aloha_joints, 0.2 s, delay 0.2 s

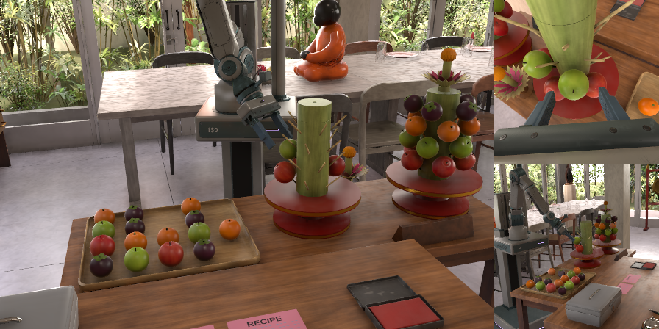R joints 25 28 36 130 98 17 -144, 527 163 202, 41 56 -72, 81 -58 0, 67. Torso joints 513. Base. Camera 1686 183 590, -93 -8 -37, -8 100 -2
[0.435, 0.482, 0.622, 2.261, 1.703, 0.295, -2.519, 0.61, 0.513, 0.000, 0.000, 0.000]

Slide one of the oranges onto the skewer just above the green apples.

[0.349, 0.454, 0.372, 2.238, 1.152, 0.266, -1.971, 0.61, 0.513, 0.000, 0.000, 0.000]
